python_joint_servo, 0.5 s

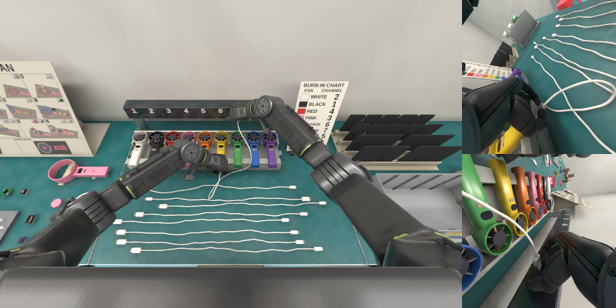R joints 49 11 -46 56 66 -45 -92, 679 -26 142, 65 2 -76, -8 100 -4, 14, tips 15 20 90, 15 57 91, 5 36 58, -8 34 50, -19 35 45. L joints 33 27 -56 85 69 -54 -60, 474 41 45, 16 -3 -99, 3 100 -3, 2, tips 15 -28 91, 16 -48 92, 5 -38 53, -8 -36 47, -18 -35 43. Torso joints 817. Base. Head 0 56. Camera 126 0 695, 56 0 -83, 0 -100 0
right.servo_j([0.856, 0.191, -0.800, 0.975, 1.145, -0.783, -1.613])
right.gripper.move(0.014)
right.move_thumb(0.015, 0.020, 0.090)
right.move_index(0.015, 0.057, 0.091)
right.move_middle(0.005, 0.036, 0.058)
right.move_ring(-0.008, 0.034, 0.050)
right.move_little(-0.019, 0.035, 0.045)
left.servo_j([0.574, 0.477, -0.986, 1.479, 1.203, -0.945, -1.052])
left.gripper.move(0.002)
left.move_thumb(0.015, -0.028, 0.091)
left.move_index(0.016, -0.048, 0.092)
left.move_middle(0.005, -0.038, 0.053)
left.move_ring(-0.008, -0.036, 0.047)
left.move_little(-0.018, -0.035, 0.043)
torso.move(0.817)
base.move(0.000, 0.000, 0.000)
head.move(0.000, 0.976)

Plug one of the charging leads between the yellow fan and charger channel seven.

right.gripper.move(0.013)
right.move_thumb(0.015, 0.021, 0.090)
right.move_middle(0.005, 0.036, 0.061)
right.move_ring(-0.008, 0.034, 0.056)
right.move_little(-0.018, 0.034, 0.048)
left.servo_j([0.515, 0.499, -0.956, 1.539, 1.112, -0.842, -0.943])
left.gripper.move(0.000)
left.move_thumb(0.015, -0.035, 0.088)
left.move_index(0.017, -0.041, 0.087)
left.move_ring(-0.008, -0.035, 0.047)
